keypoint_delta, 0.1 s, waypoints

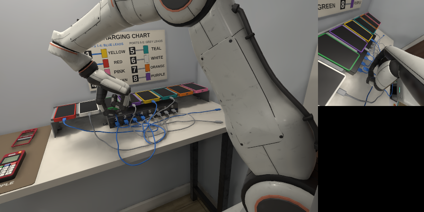R -186 271 633, -10 100 1, 92 8 39, 0, tips 24 57 155, 26 75 157, 9 64 89, -14 61 79, -31 60 72. Base. Camera 343, -2 36 93, 100 7 0

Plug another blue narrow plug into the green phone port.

R493500515495500500503501504t503520488i504482488m500500500r500500500l501500500 B500500500
